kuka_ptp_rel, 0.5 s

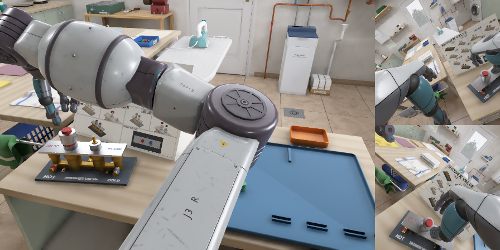R joints 134 18 -76 103 64 -95 73, 733 130 198, -1 -1 -100, 99 12 -1, 49, tips 21 23 153, 34 93 155, 9 93 155. L joints 132 67 -57 113 81 -98 42, 674 350 314, 0 0 -100, -100 0 0, 119, tips 21 14 152, 30 -130 154, 6 -130 154. Torso joints 274. Camera 165 -341 547, 84 19 -51, 22 -98 -1

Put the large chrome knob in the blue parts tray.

R: PTP_REL {A1 0.41, A2 -0.17, A3 -0.63, A4 -0.02, A5 -0.11, A6 0.47, A7 0.40}
L: PTP_REL {A1 0.05, A2 0.05, A3 0.05, A4 -0.10, A5 0.06, A6 -0.01, A7 -0.11}
SET_torso({t1 -1.0})
